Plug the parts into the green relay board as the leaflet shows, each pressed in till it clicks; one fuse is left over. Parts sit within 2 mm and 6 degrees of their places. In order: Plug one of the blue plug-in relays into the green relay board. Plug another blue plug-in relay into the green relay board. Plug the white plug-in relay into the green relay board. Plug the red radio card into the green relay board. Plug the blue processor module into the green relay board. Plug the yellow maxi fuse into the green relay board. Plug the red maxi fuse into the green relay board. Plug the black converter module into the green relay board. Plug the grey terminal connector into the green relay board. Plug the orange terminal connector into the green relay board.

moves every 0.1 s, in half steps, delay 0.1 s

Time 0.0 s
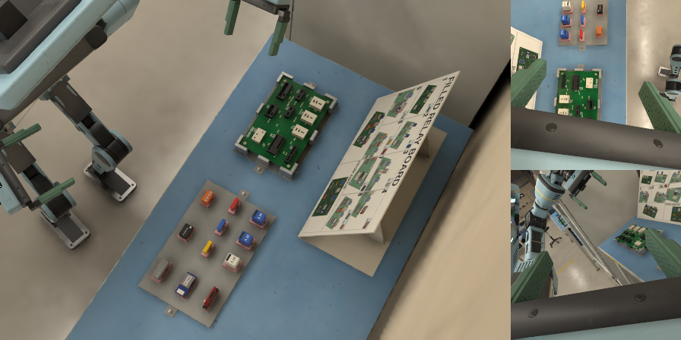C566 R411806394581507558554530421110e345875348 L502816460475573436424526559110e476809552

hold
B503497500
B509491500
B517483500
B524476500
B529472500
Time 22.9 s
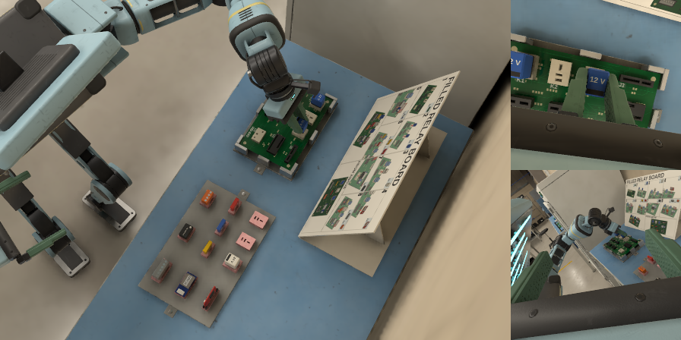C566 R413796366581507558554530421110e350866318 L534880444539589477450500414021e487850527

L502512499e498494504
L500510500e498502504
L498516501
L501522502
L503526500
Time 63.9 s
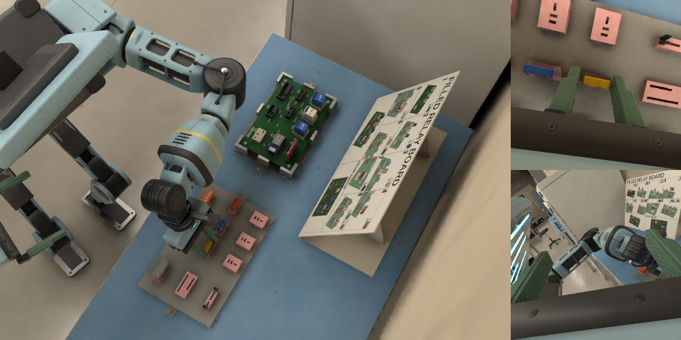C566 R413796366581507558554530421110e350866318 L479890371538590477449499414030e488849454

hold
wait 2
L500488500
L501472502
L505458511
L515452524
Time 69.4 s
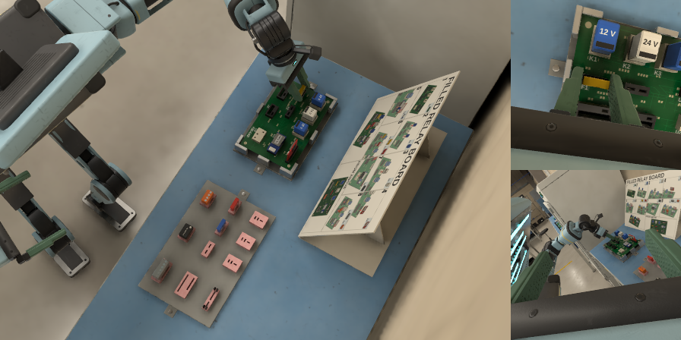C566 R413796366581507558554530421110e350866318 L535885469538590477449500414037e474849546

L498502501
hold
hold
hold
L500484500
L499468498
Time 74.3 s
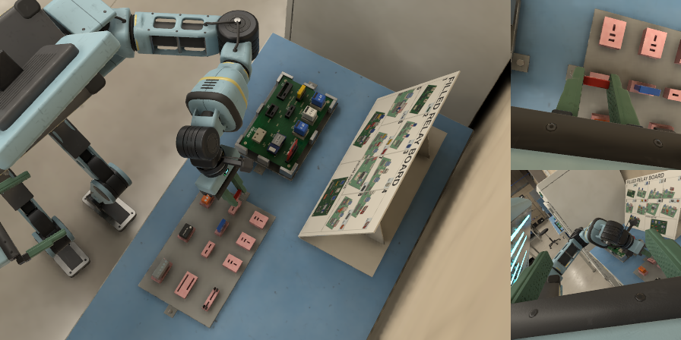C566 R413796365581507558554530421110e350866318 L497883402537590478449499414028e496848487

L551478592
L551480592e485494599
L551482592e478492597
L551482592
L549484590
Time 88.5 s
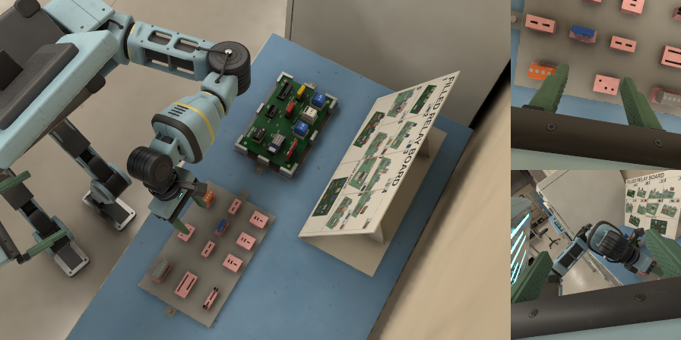C566 R413796366581507558554530421110e350866318 L469880383534592480450500413062e490844459

L442504416498500497500
L451510427498500497500
L460508437
L473510458
L485510479499502498500
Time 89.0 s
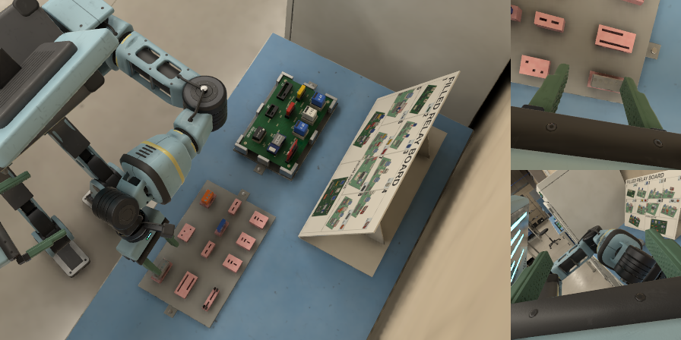C566 R413796365581507558554530421110e349866318 L455881362536591479450499413062e477843437

L494508492
hold
hold
hold
L500508500500500500496
L498518501
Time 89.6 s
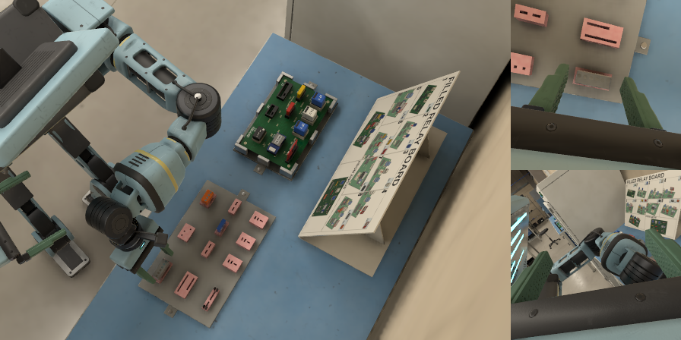C566 R413796366581507558554530421110e349866318 L453883359537590478450499414062e475843435

L498526501
L501528502498500501500
L501524502
L500516500
L499508498
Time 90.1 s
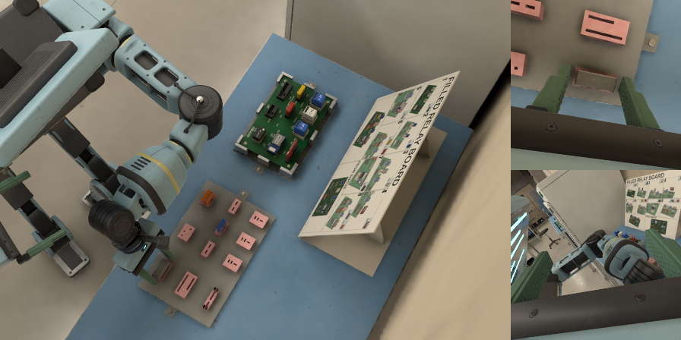C566 R413796366581507558554530421110e349866318 L453889359536590477450499414058e476847435

hold
hold
L500498500500500500478
hold
hold
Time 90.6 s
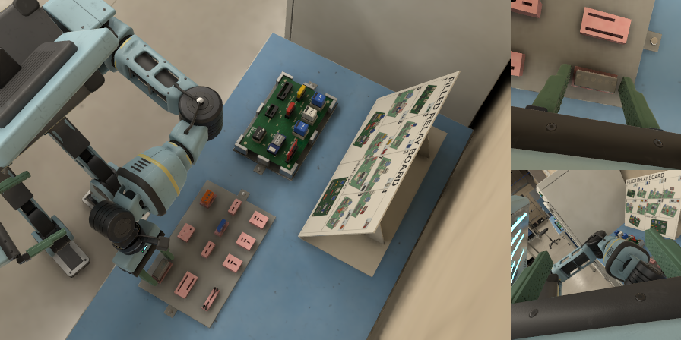C566 R413796366581507558554530421110e349866318 L453890359536590477450499414057e476847435

hold
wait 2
L500488500
L503474505
L516468526
L530470550
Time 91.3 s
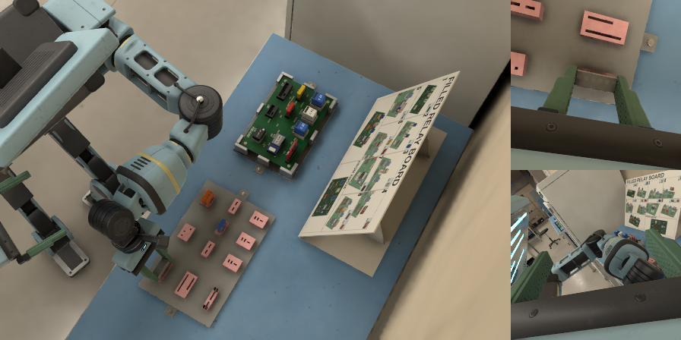C566 R413796366581507558554530421110e349866318 L453887359536590477450498414044e476846435

L547476572
L556484585
L559488593
L559490593
L559492593e536494602
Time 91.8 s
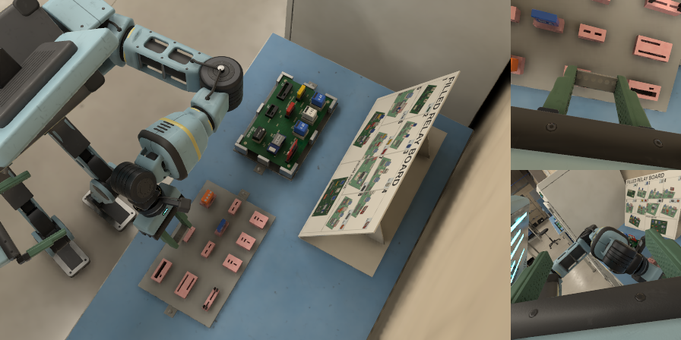C566 R413796366581507558554530421110e349866318 L466881379536590477449498414044e488844455

L559492593
L559490593
L558492591
L558490591
L558490591
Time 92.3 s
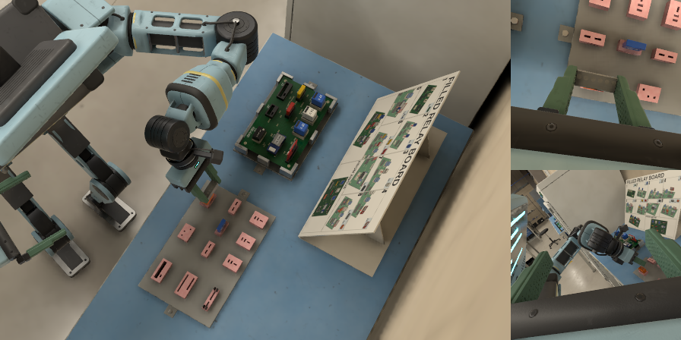C566 R413796366581507558554530421110e349866319 L482879405537590477450498414044e496845485

L558492591
L558490591
L559490593
L559490593
L558490591
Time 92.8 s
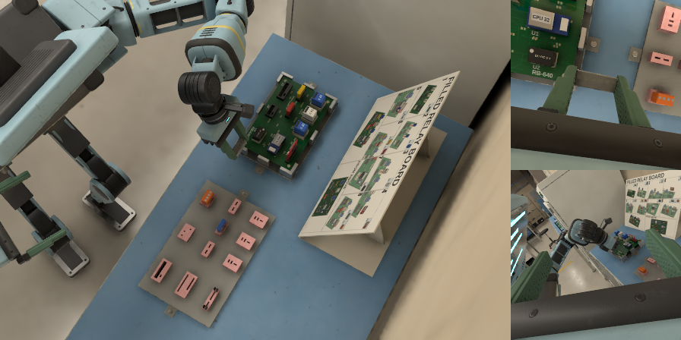C566 R413796366581507558554530421110e349866319 L498876430537590477450499414044e492846516

L559490590
L559490590
L558492591
L555498588
L552506583e456504551
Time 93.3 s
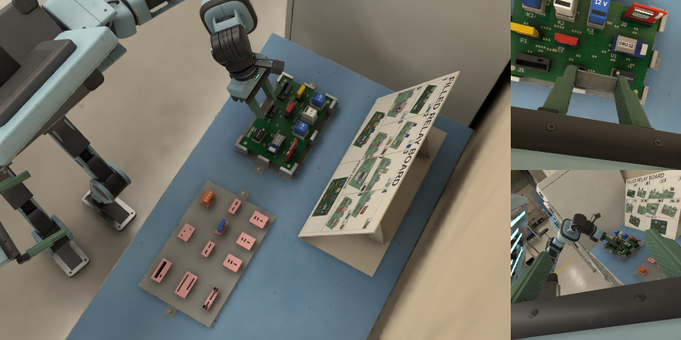C566 R413796366581507558554530421110e349866319 L514873456537590477450499414044e479846541

L543520567e464506543
L533532550e472506533
L518532529e481502518
L505526511e493502510
L501516502
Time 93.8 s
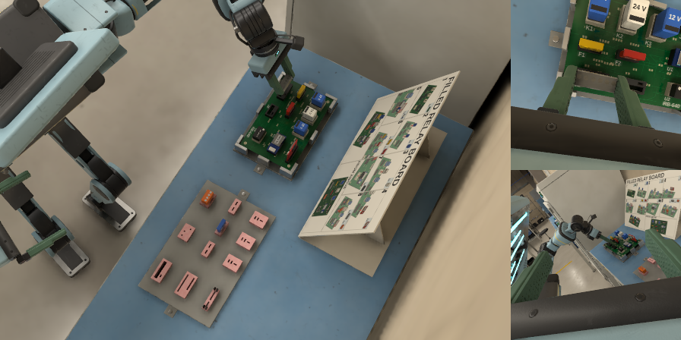C566 R413796366581507558554530421110e349866318 L525879472537590477450499414044e469847551

hold
hold
hold
L499504498
L500508497
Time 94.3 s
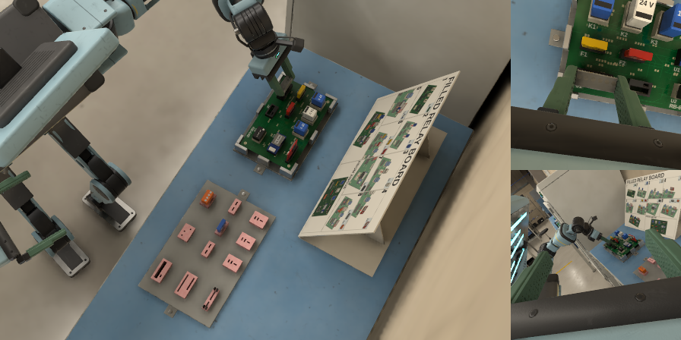C566 R413796366581507558554530421110e349866318 L525881472537590477450499414044e469848551

L502510499
L500510500
L500514500
L500520500503500500500
L502524499
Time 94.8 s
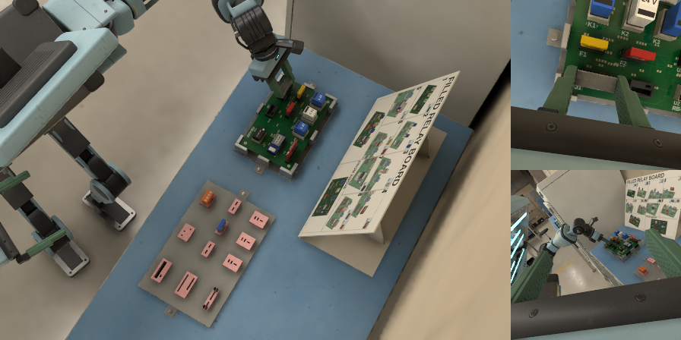C566 R412796366581507558554530421110e349866318 L525884472538590477450499414044e469848552

L502528499
hold
hold
L500508500
L500500500
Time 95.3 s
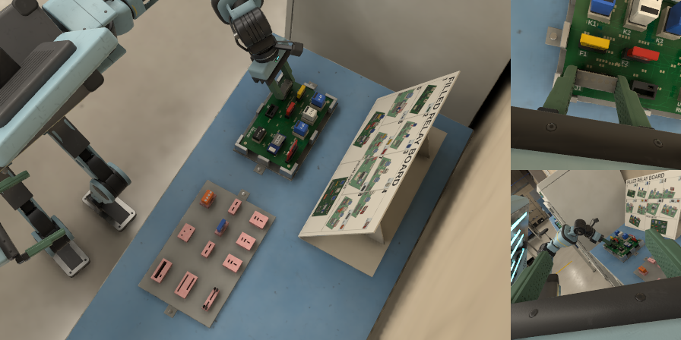C566 R412796366581507558554530421110e349866318 L525885472538590478450500414044e469848552

L500496500
hold
hold
hold
L500500500
L500504500500500500510
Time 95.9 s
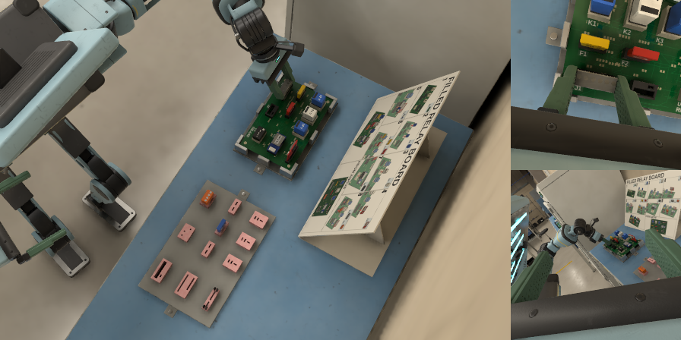C566 R413796366581507558554530421110e349866318 L525885472537590478450500414044e469848551

hold
hold
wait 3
L500486500
L499472498
L491466487
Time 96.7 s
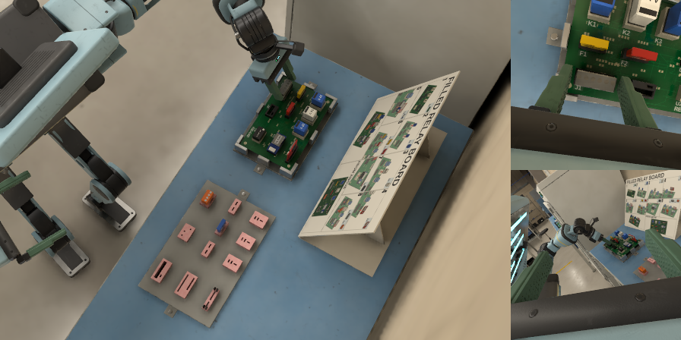C566 R413796366581507558554530421110e349866318 L525883472537590478450500414054e469848551

L478470469
L462482443
L450492423500500500492
L443500413501500502500
L442502411
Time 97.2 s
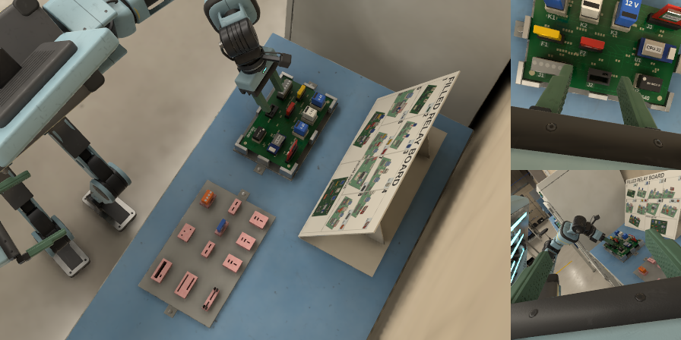C566 R413796366581507558554530421110e349866318 L515878458537590478450500414047e476847544

L442504411e550494425
L442504411e548490419
L442504411500500503500
L440504413
L442502411
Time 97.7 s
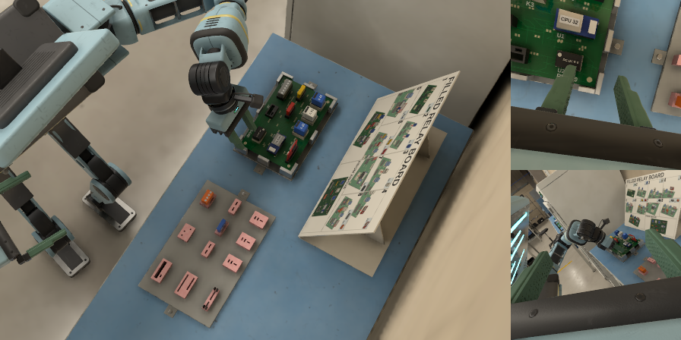C566 R413796366581507558554530421110e349866318 L499879433535591479450499413046e489847522

L442506411
L443506413e517494390
L446506418501500502500e509488395
L451508427
L460510440
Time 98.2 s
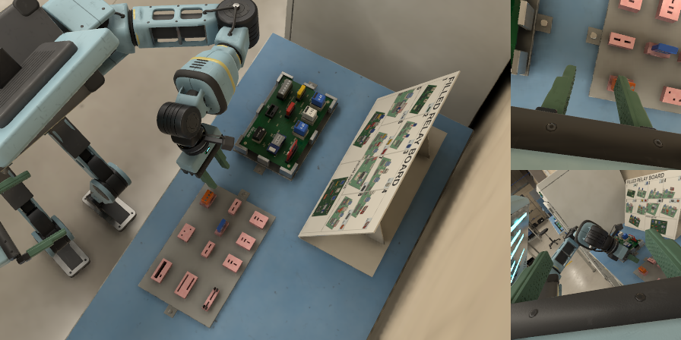C566 R413796366581507558554530421110e349866318 L484880410535592480450499413046e496845493

L474512460
L485512479
L494508492
hold
hold
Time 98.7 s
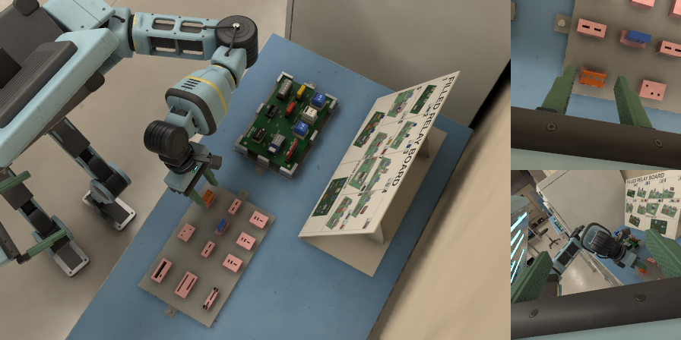C566 R413796366581507558554530421110e349866318 L478883402534592479450499413046e495846480

L498508501500502500496
L498518501
L500528503
L501530502
L500524500
L498516501
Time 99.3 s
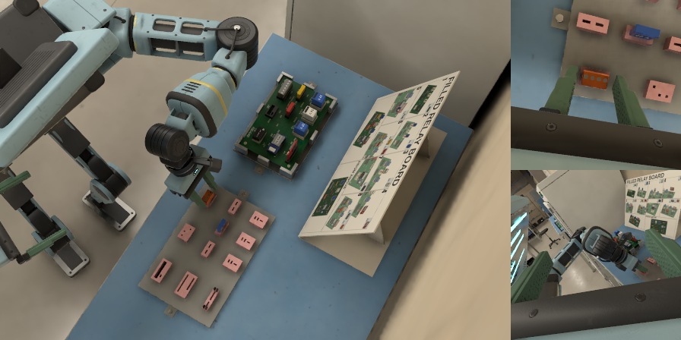C566 R413796366581507558554530421110e349866318 L478888402534592479449499414042e496849481

L500508500
hold
L500500500
L500500500500500500478
hold
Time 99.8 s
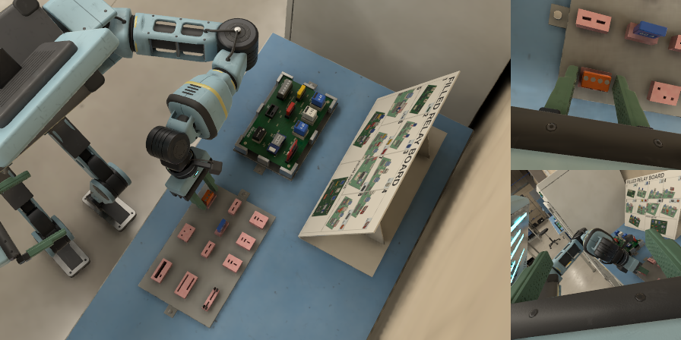C566 R413796366581507558554530421110e349866318 L478890402534592479449499414042e496850481

L500500500
hold
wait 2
L500488500
L502474503
L514466520
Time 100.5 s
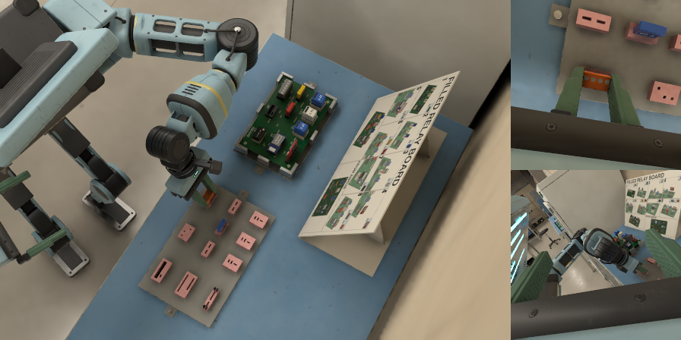C566 R413796366581507558554530421110e349866318 L478889402534592479449499414029e496850481

L529466541
L542470563
L553474578e496486598
L558478584
L558482584
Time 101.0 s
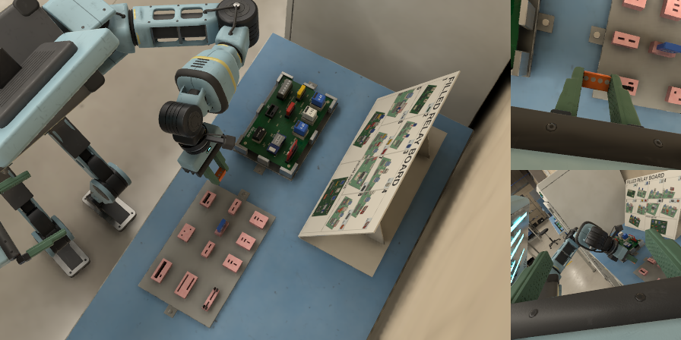C566 R413796366581507558554530421110e349866318 L487881415534591479449499414029e496846497

L558484584
L559482583
L558482584
L558484584
L555490581
